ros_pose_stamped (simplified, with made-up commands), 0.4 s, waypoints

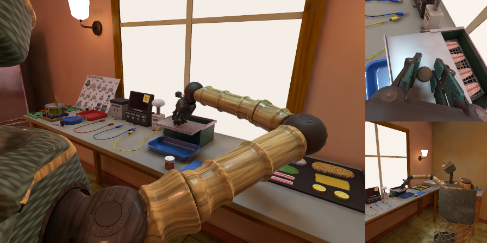R 838 -228 999, 56 37 -74, 54 -84 0, 30. Camera -241 -377 1335, 95 11 -31, 13 -99 3
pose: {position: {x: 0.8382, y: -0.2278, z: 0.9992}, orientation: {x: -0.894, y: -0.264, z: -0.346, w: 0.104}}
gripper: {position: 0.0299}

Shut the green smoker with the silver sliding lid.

pose: {position: {x: 0.8889, y: -0.2541, z: 1.0003}, orientation: {x: -0.894, y: -0.264, z: -0.347, w: 0.102}}
gripper: {position: 0.0242}
